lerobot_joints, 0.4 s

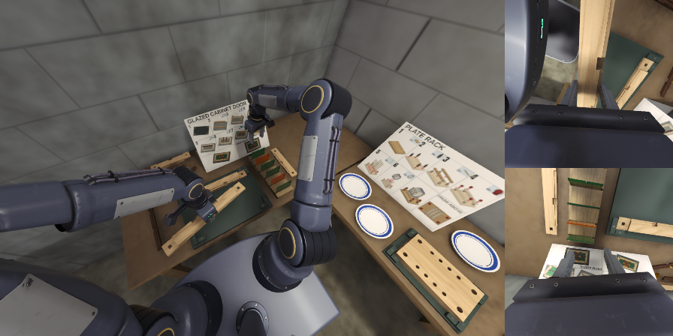R joints 17 41 12 73 -30 66 -11, 561 -332 183, 0 0 -100, -26 97 0, 56. L joints -33 30 9 121 -27 45 -9, 305 7 184, 1 -3 -100, 95 30 0, 40. Torso joints 582. Base. Camera 38 -34 768, 52 -27 -81, -46 -89 0
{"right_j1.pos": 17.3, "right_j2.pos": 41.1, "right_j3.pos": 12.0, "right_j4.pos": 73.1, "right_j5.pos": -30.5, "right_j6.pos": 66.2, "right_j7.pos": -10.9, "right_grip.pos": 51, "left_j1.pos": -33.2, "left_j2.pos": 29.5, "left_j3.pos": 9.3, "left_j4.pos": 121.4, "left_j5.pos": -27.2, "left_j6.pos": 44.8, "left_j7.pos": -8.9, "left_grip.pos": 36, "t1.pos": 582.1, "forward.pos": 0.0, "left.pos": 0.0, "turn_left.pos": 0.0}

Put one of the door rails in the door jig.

{"right_j1.pos": 17.3, "right_j2.pos": 41.0, "right_j3.pos": 12.0, "right_j4.pos": 73.2, "right_j5.pos": -30.5, "right_j6.pos": 66.1, "right_j7.pos": -10.9, "right_grip.pos": 51, "left_j1.pos": -33.2, "left_j2.pos": 29.4, "left_j3.pos": 9.4, "left_j4.pos": 121.5, "left_j5.pos": -27.1, "left_j6.pos": 44.9, "left_j7.pos": -8.8, "left_grip.pos": 29, "t1.pos": 582.1, "forward.pos": 23.6, "left.pos": -2.9, "turn_left.pos": -11.0}
